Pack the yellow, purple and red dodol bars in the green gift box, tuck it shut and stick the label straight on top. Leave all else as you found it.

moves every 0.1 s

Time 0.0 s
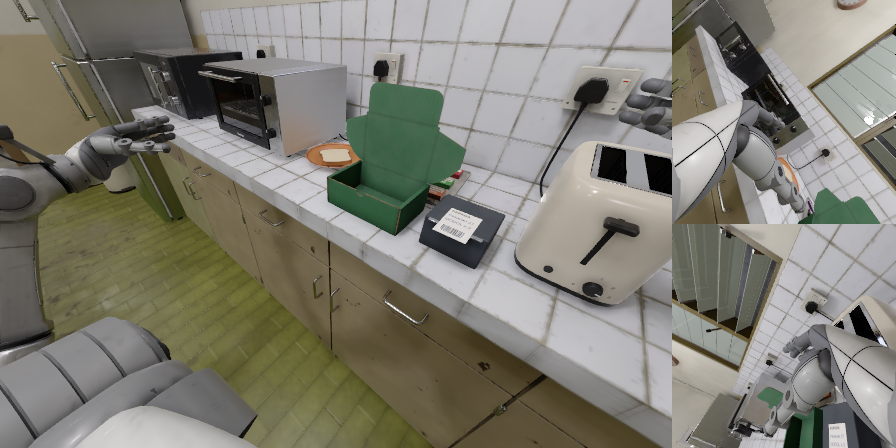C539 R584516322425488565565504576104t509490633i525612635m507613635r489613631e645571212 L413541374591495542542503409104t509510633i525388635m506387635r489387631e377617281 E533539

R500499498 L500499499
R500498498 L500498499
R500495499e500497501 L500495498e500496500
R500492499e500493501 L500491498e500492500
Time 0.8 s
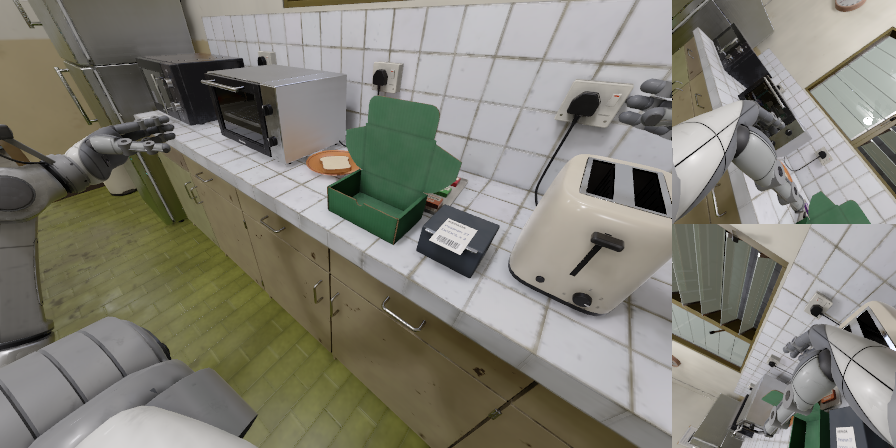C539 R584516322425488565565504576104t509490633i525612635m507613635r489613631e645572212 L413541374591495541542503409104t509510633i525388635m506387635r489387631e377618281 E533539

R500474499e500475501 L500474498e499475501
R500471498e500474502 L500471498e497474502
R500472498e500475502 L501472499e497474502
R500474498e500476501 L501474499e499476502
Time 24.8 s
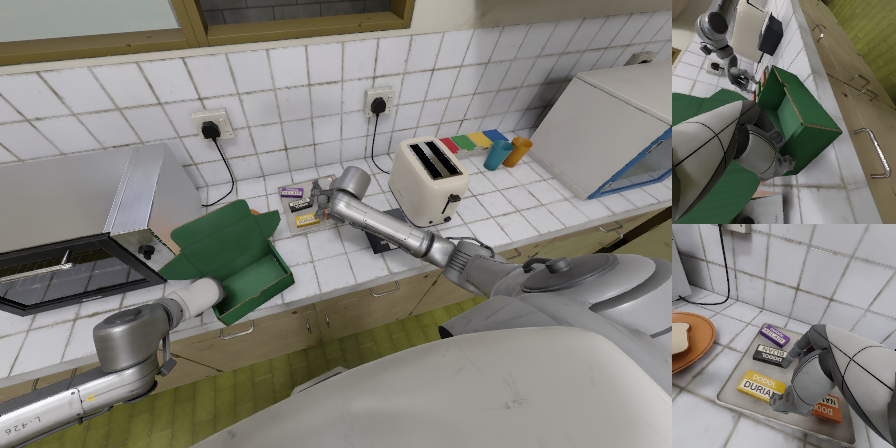C553 R479660386464593490474500596029t513519634i516582636m507547580r489543571e575626314 L417658310468587538423500436000t516462634i518442635m507451567r488453560e351587221 E477553

R483531494 Lt502477491
R486522495 Lt502477491
R491514496 Lt502477491
R496508498 Lt502477491
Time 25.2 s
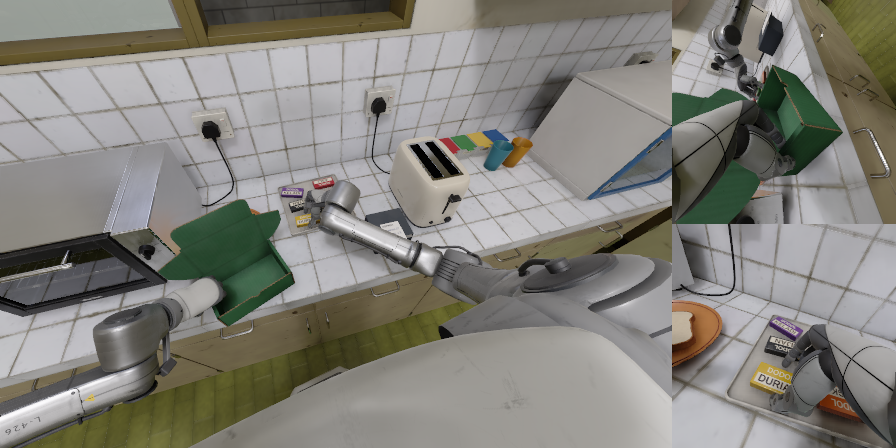C553 R474669385464593490474500597029t513519634i516582636m507547580r489543571e569630311 L417658310468587538423500436000t516462634i518442635m507451567r488453560e351587221 E477553

R500506499 Lt502477491
R501503499 Lt502477491
L501500500t502477491
Rt500500501 Lt502477491
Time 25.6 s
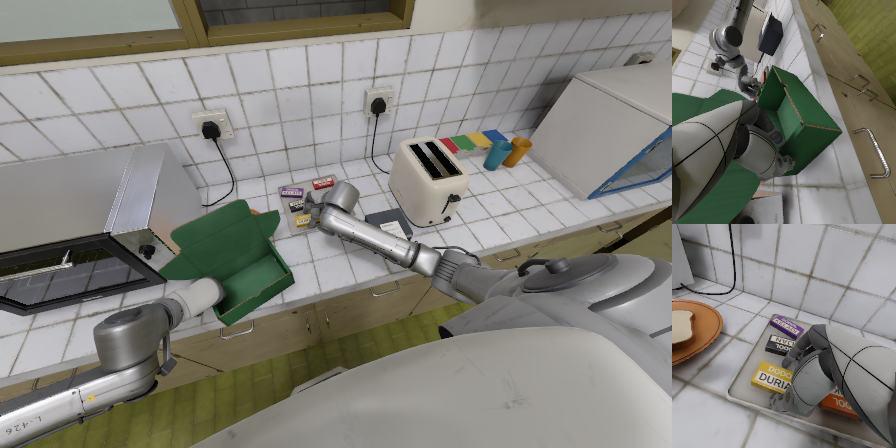C553 R473669385464593490474500597029t513519633i516582636m507547580r489543571e568631311 L417658310468587538423500436000t516462634i518442635m507451567r488453560e351587221 E477553

Lt502477491
Ri500499500 Lt502477491
R501502499t501503500i500495499 Lt502477491
R501500499501500501500t501505500i500494500 Lt502477491
Ri500495500 Lt502477491
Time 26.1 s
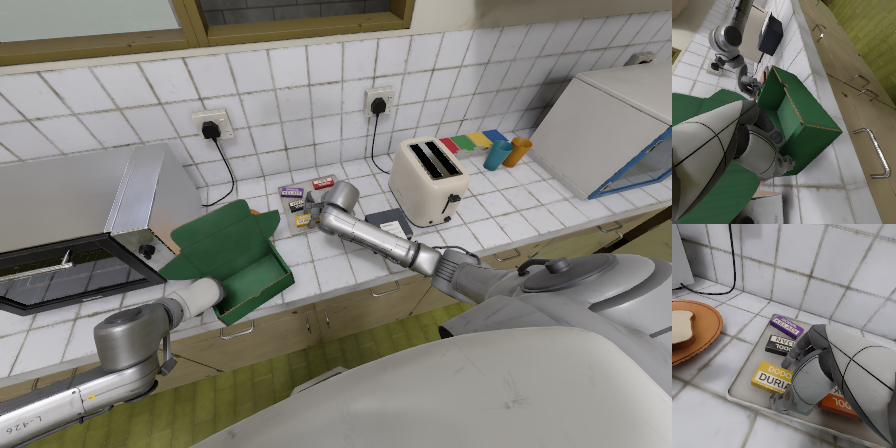C553 R473669385464593490474500597026t514520634i516579635m507547580r489543571e568630311 L417658310468587538423500436000t516462634i518442635m507451567r488453560e351587221 E477553

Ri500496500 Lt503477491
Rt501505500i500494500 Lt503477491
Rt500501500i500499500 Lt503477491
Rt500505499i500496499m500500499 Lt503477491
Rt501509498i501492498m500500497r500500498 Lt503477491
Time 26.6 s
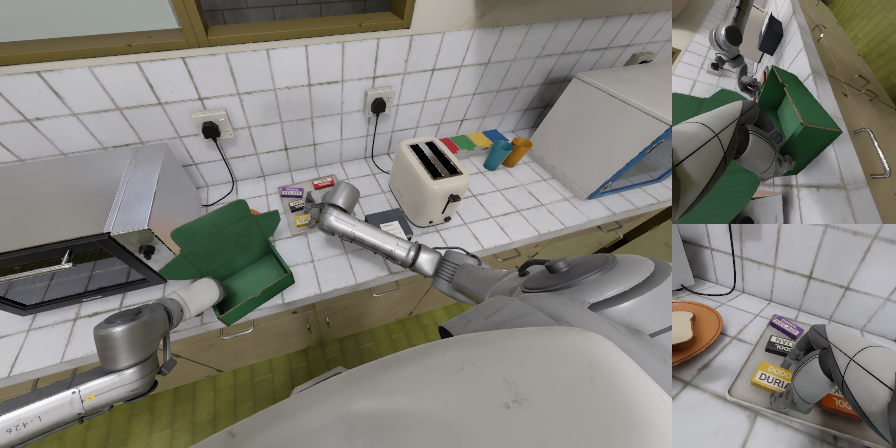C553 R473669385464593490474500597023t514522634i516576636m507547580r489543571e569631311 L417658310468587538423500436000t516462634i518442635m507451567r488453560e351587221 E477553

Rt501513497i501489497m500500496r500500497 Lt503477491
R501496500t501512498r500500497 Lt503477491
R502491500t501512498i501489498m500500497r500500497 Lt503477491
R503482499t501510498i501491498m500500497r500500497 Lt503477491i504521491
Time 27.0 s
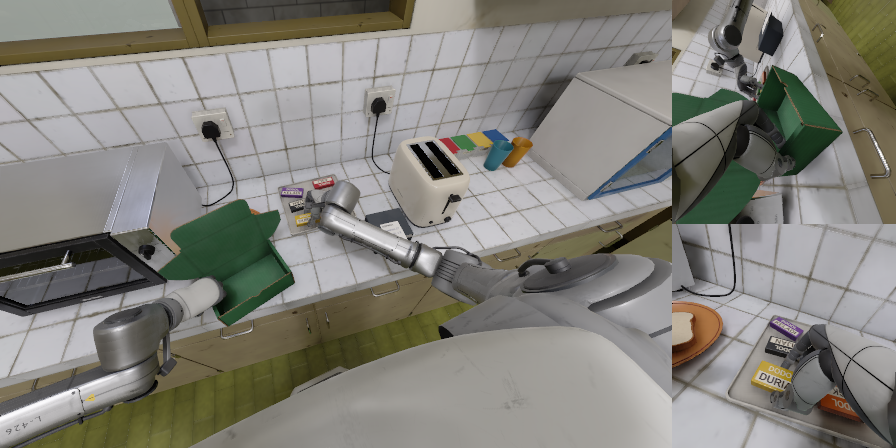C553 R474667385463593491474499597022t514523634i516575635m507547576r489543567e569630311 L417658310468587538423500436000t516462634i518442635m507451567r488453560e351587221 E477553

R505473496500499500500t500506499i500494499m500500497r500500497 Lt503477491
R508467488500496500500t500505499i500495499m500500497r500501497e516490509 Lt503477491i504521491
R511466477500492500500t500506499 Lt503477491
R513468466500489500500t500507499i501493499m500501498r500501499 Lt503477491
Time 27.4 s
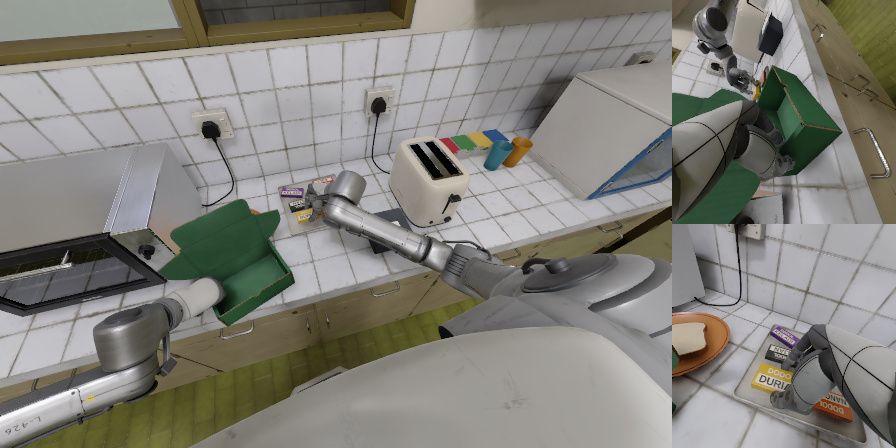C553 R476655380464593489469499595020t514524634i516574635m507547572r489544564e575627313 L417658310468587538423500436000t516462634i518442635m507451567r488453560e351587221 E477553

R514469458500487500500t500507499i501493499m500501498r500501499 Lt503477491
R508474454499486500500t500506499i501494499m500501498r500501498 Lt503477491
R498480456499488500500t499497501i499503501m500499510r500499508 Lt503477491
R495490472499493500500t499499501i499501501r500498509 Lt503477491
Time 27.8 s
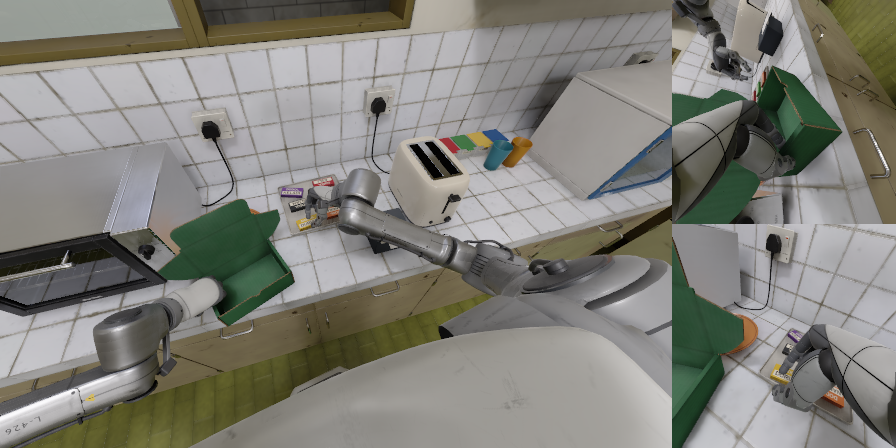C553 R479646365466593484455499589009t516531633i517567634m507548570r489545562e584625311 L417658310468587538423500436000t516462634i518442635m507451567r488453560e351587221 E477553

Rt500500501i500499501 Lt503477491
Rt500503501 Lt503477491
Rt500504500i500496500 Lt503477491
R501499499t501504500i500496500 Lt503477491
